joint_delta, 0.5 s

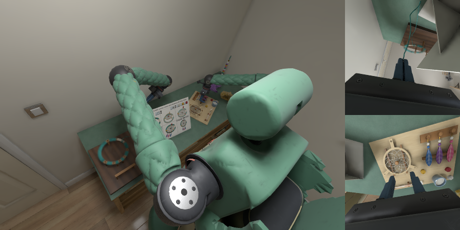R joints 74 80 -102 104 80 -64 3, 621 -611 170, 0 1 -100, 40 -92 -1, 41. L joints 93 -7 -125 73 94 -111 -9, 751 -96 269, -4 82 -58, -100 -7 -2, 2. Torso joints 921. Base. Camera 62 371 1130, 42 -49 -76, -61 -78 16

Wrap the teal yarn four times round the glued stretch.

R499500500499500501499500 L436569487482519540558502 B500500500
